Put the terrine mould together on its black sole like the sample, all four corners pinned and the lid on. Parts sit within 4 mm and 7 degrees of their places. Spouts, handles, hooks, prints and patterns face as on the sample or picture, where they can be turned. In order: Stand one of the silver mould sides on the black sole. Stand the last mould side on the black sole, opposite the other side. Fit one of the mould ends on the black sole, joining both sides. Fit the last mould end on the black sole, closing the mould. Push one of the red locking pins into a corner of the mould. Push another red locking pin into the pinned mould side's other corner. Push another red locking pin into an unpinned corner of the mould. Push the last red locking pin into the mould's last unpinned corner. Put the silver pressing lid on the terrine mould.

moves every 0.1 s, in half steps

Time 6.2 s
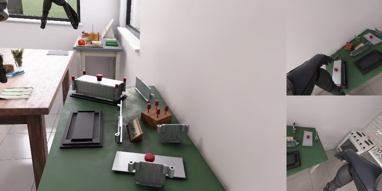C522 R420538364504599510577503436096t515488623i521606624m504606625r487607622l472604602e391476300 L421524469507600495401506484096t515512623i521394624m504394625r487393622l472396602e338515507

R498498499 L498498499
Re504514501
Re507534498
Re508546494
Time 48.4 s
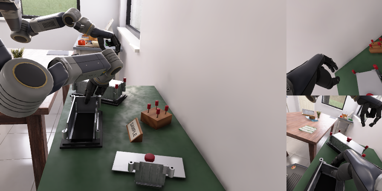C522 R452589447465594499488497599001t515538624i524553626m506554625r490543556l478542551e444542352 L468555509539592503408539492020t515471625i524436626m507436626r490460566l479461560e353541529

R499500497t500498500i500502500m500502500
R499498497t500497500i500504500m500504500
R497492497t500496500i500505500m500505500
R497484497i500505500r500498502l500499502
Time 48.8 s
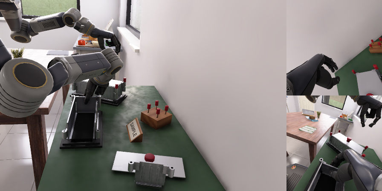C522 R452588447465594499488497599009t515535624i524558625m506559625r490543556l478542551e444542352 L468555509539592503408539492020t515471625i524436626m507436626r490460566l479461560e353541529

R499468496501502498500t500494500i500507500m500506500r500498504l500499503
R503452492t500497500i500504500m500503500r500497504l501498506
R511438480503502497500t500496500i500504500m500504500r500499506l500499504
R518430466504504495500t500498500l500500502e507474466
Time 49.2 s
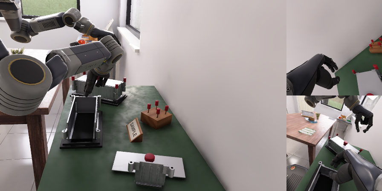C522 R454577444467594501490496599018t515530624i524563625m506564625r490540562l478540556e445539349 L468555509539592503408539492020t515471625i524436626m507436626r490460566l479461560e353541529

R530430449504506493500r500500504l500500502e503472454
R539438435504506493500e496476450
R546452425504506493500r500500502
R551464418503506491500l501500502
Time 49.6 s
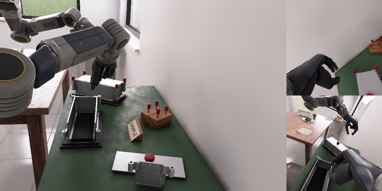C522 R464565430473596505495493600020t515529624i524564625m506565625r490540565l478540558e443534338 L468555509539592503408539492020t515471625i524436626m507436626r490460566l479461560e353541529

R552474414503506491500
R554480413503506492500e479488457
R556486413503506492500l500499501e479486461
R556492413503506491500e480490466
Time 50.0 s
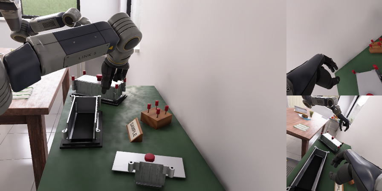C522 R477561411480597509499490600020t515529624i524564625m506565625r490540566l479539560e438532329 L468554509539592503408539492020t515471625i524436626m507436626r490460566l479461560e353541529

R555498411503506491500e480492470
R555500411503506492500e483492475
R554504413503506492500e487492481
R556508413503506491500e491492484
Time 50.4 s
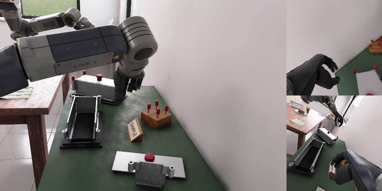C522 R490562392486598513503487599020t515529624i524564625m506565625r490540566l479539560e434531323 L468555509539592503408539492020t515471625i524436626m507436626r490460566l479461560e353541529

R554514413503506491500e495492490
R554518415503506491500e498490493
R553524417501506490500
R553528418501506490500
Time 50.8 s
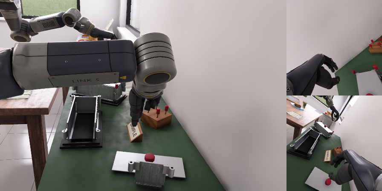C522 R502566374494599516507485599020t515529624i524564625m506565625r490540566l479539560e434529321 L468554509539592503408539492020t515471625i524436626m507436626r490460566l479461560e353541529

R549536423503506491500
R542542432503506491500
R530546449501504492500
R520542465500502494500
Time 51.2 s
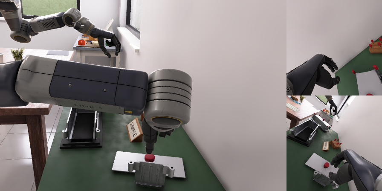C522 R511576360500598518509482598020t515529624i524564625m506565625r490540566l479539560e436529323 L468555509539592503408539492020t515471625i524436626m507436626r490460566l479461560e353541529

R510532482499502496500
R504518493
R501508498
hold
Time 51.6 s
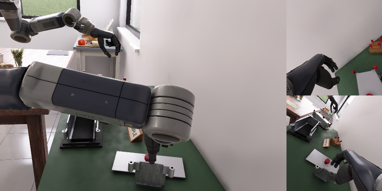C522 R513580359502598518510482598020t515529624i524564625m506565625r490540566l479539560e437529325 L468555509539592503408539492020t515471625i524436626m507436626r490460566l479461560e353541529

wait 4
R495498503
hold
hold
hold
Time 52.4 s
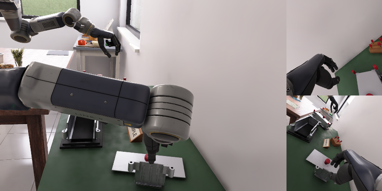C522 R512580359502598518510482598020t515529624i524564625m506565625r490540566l479539560e437529325 L468555509539592503408539492020t515471625i524436626m507436626r490460566l479461560e353541529

R499506502e504494499
R499514502
R498524499
R498530499t500504500i500496500m500496500
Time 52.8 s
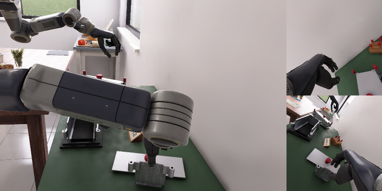C522 R513583359502598518510482598020t515529624i524564625m506565625r490540566l479539560e437529325 L468555509539592503408539492020t515471625i524436626m507436626r490460566l479461560e353541529

R497532501t500505500i500495500m500495500
R497530501t500505500i500495500m500495500
R498522499t500505500i500495500m500495500
R498512499t500504500i500495500m500495500
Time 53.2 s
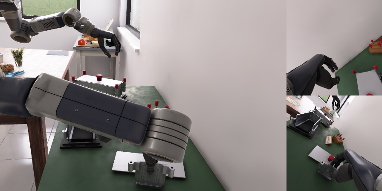C522 R513589359502598518510482598009t515535624i524559626m506559625r490540566l479539560e438531328 L468555509539592503408539492020t515471625i524436626m507436626r490460566l479461560e353541529

Rt500505500i500494500m500495500
Rt500505500i500494500m500495500
Rt500505500i500495500m500495500
Rt500504499i499498499m500499499
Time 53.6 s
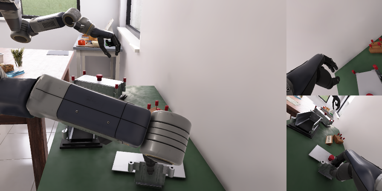C522 R513590359502598518510482598001t515538625i525554626m506554626r490540566l479539560e438531328 L468554509539592503408539492020t515471625i524436626m507436626r490460566l479461560e353541529

Rt501509496i498496497m500497497r500500498l500501498
Rt501514494i498495497m500495496r500500497l501500497
R497490501t501513495l501501497
R497476501i498493498r500500497l501501497
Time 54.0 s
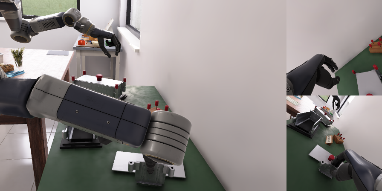C522 R513590359502598518510482598000t515540624i524554625m506554625r490540563l479539557e438531328 L468555509539592503408539492020t515471625i524436626m507436626r490460566l479461560e353541529

R498454499r500500497
R498438499l500500498
R497442501r500500497l500500498
R497458501
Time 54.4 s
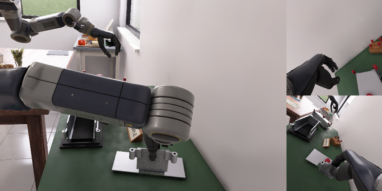C522 R513580359502598518510482598000t515539624i523553626m507554625r490540561l479540555e437529324 L468554509539592503408539492020t515471625i524436626m507436626r490460566l479461560e353541529

R497478501t502512496r500501497l500501498e504486493
R498492499
hold
Rr500501498l500501498
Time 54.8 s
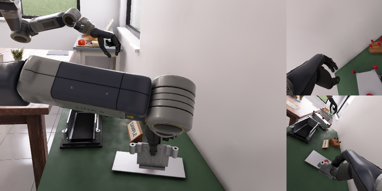C522 R513576359502598518510482598000t515539624i523553626m507554625r490541558l479541553e437527323 L468555509539592503408539492020t515471625i524436626m507436626r490460566l479461560e353541529

R496498501
R488494504
R480488510499498502500r499502499
R461480521499496502500
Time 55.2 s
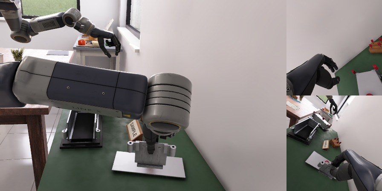C522 R511576360502598518510482598000t515539624i523553626m507554625r490542556l478542551e435528322 L468555509539592503408539492020t515471625i524436626m507436626r490460566l479461560e353541529

R444470530497494501500
R426464539497492501500
R415460546497490501500
R410460548497490501500e454516480
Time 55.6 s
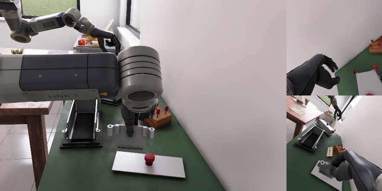C522 R496568368500599516504484599000t515539624i523553626m507554625r490543556l478542551e425533317 L468554509539592503408539492020t515471625i524436626m507436626r490460566l479461560e353541529

R409462552499490502500e457514484
R408470556499488502500e461516489
R410478556497488501500e466518495
R413492558497490501500e468522502
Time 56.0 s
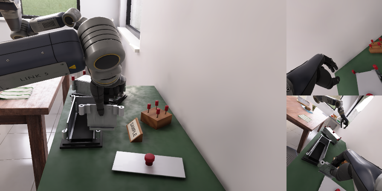C522 R476562379498599514496486599000t515539624i523553626m507554625r490543556l478542551e416537315 L468555509539592503408539492020t515471625i524436626m507436626r490460566l479461560e353541529

R420510558499490502500e470526507
R434536552499490502500
R451558545499490502500
R471570537
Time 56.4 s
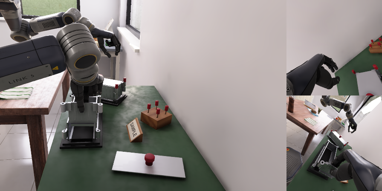C522 R463567389496599512490487599000t515539624i523553626m507554625r490543556l478542551e410543318 L468555509539592503408539492020t515471625i524436626m507436626r490460566l479461560e353541529

R486572529498496499500
R494560519
R494544513500498500500e494510511
R496526505
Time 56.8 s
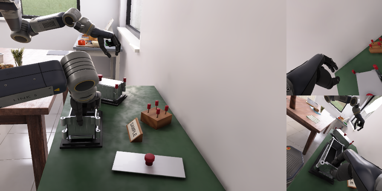C522 R460583395496599512487488598000t515539624i523553626m507554625r490543556l478542551e407548322 L468555509539592503408539492020t515471625i524436626m507436626r490460566l479461560e353541529

R497512503
R497504501
R498502499
hold
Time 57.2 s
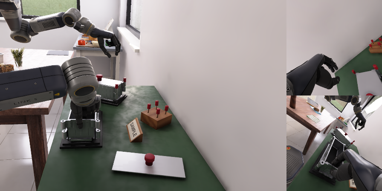C522 R460585396496599512487488598000t515539624i523553626m507554625r490543556l478542551e407549322 L468555509539592503408539492020t515471625i524436626m507436626r490460566l479461560e353541529

hold
hold
R497498501
Ri499494498m499495498
R499500504
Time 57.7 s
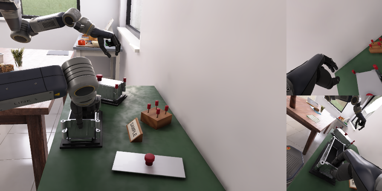C522 R460585396496599512487488598000t515539624i523553626m506554625r490543556l478542551e407549322 L468555509539592503408539492020t515471625i524436626m507436626r490460566l479461560e353541529

R498502506498500499500
R498502506
R496500505
R497502503
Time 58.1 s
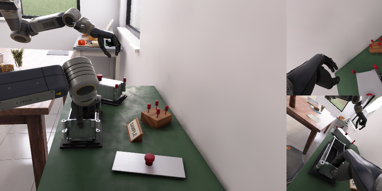C522 R460586397496599511487489598000t515539624i524553626m506554625r490543556l478542551e407549323 L468555509539592503408539492020t515471625i524436626m507436626r490460566l479461560e353541529

R497504501
R497506501498498499500
R498508499
R498508499500500500500
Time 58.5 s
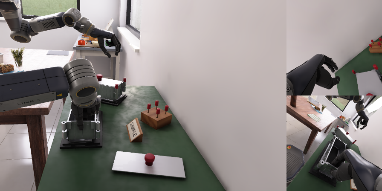C522 R460587398496599510486490598000t515539624i524553626m506554625r490543556l478542551e407549323 L468555509539592503408539492020t515471625i524436626m507436626r490460566l479461560e353541529

R498506499
R498504499
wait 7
R498502499t501506498i500497499m500498499
Rt500501500i500499500m500499500
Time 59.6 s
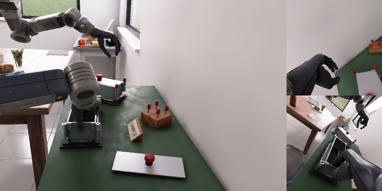C522 R460588398496599510486489598000t515539624i524553626m506554625r490543556l478542551e407550324 L468555509539592503408539492020t515471625i524436626m507436626r490460566l479461560e353541529

R499500497t500498500i500502500m500502500
R499498497t500499500i499501500m500501500
R498494499t500499500i500502500m500502500
R500484500t500501500i500500499m500501500
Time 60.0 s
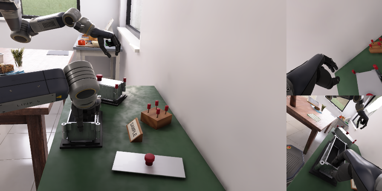C522 R460588397496599510486489598003t515537624i523555626m506556625r490543556l478542551e407550323 L468555509539592503408539492020t515471625i524436626m507436626r490460566l479461560e353541529

R503466503501500496500t500492500i500510500m500509500r500499502l500499501
R508450509502498494500t500497500i500505500m500503500
R521438520503498492500t500492500i500509500m500508500r500498506l501498505e542478493
R535434533506496489500r500499504l501499504e559472499
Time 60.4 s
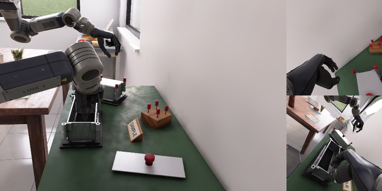C522 R464576401501599512485488598017t515531625i524563626m506563625r490541560l478540554e412547322 L468555509539592503408539492020t515471625i524436626m507436626r490460566l479461560e353541529

R554440547507494485500r500497504l501498504
R567452558508494484500r500498504l500499504
R575466565508496484500
R580476569508496482500e573474541
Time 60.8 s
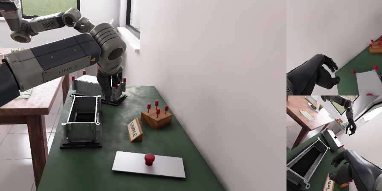C522 R477567412510598517480486597022t515528625i524566625m506566625r490539564l478539558e428541327 L468555509539592503408539492020t515471625i524436626m507436626r490460566l479461560e353541529

R580488569508494482500r500501501l501500501e569476546
R580496569508494482500r500501501l501500501e560480554
R580506569508494482500r500501501e554484560
R581516567508494482500e546486564
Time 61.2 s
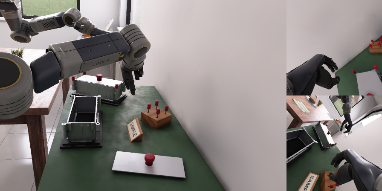C522 R498567430522595524472483594022t515528625i524566625m506566625r490540565l479539559e442536339 L468555509539592503408539492020t515471625i524436626m507436626r490460566l479461560e353541529

R574532563510494482500r500500501e535494565
R564544553508494482500
R549550537507496485500
R534548526506498489500
